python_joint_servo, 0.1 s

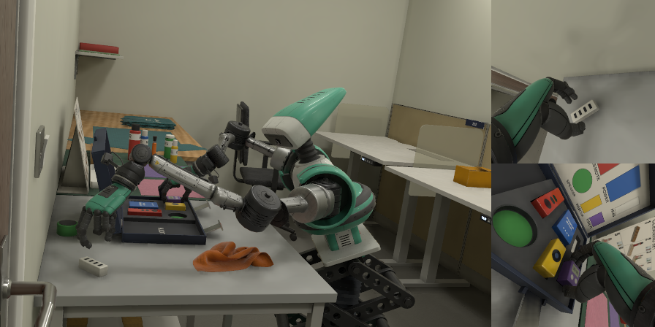R joints 132 24 -98 110 57 -91 66, 588 -26 36, 18 -38 -91, 97 24 9, 43, tips 13 18 124, 24 75 125, 6 76 126, -10 42 56, -22 42 51. L joints 111 49 -56 51 42 -86 43, 717 543 78, -1 -2 -100, -63 -78 2, 47, tips 15 -16 124, 23 -78 125, 6 -77 125, -10 -40 66, -21 -39 60. Torso joints 55. Base. Camera 455 1794 541, -5 -98 -19, -99 3 12
right.servo_j([2.309, 0.417, -1.715, 1.924, 1.001, -1.585, 1.150])
right.gripper.move(0.043)
right.move_thumb(0.013, 0.018, 0.124)
right.move_index(0.024, 0.075, 0.125)
right.move_middle(0.006, 0.076, 0.126)
right.move_ring(-0.010, 0.042, 0.056)
right.move_little(-0.022, 0.042, 0.051)
left.servo_j([1.943, 0.864, -0.984, 0.887, 0.732, -1.509, 0.755])
left.gripper.move(0.047)
left.move_thumb(0.015, -0.016, 0.124)
left.move_index(0.023, -0.078, 0.125)
left.move_middle(0.006, -0.077, 0.125)
left.move_ring(-0.010, -0.040, 0.066)
left.move_little(-0.021, -0.039, 0.060)
torso.move(0.055)
base.move(0.000, 0.000, 0.000)

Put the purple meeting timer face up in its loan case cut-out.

right.servo_j([2.307, 0.418, -1.716, 1.926, 1.001, -1.583, 1.151])
right.gripper.move(0.046)
right.move_thumb(0.014, 0.016, 0.124)
right.move_index(0.024, 0.077, 0.125)
right.move_middle(0.006, 0.078, 0.126)
right.move_ring(-0.010, 0.043, 0.056)
right.move_little(-0.021, 0.042, 0.051)
left.servo_j([1.955, 0.836, -0.993, 0.836, 0.701, -1.493, 0.773])
left.gripper.move(0.048)
left.move_thumb(0.015, -0.015, 0.124)
left.move_index(0.024, -0.078, 0.125)
left.move_middle(0.006, -0.078, 0.125)
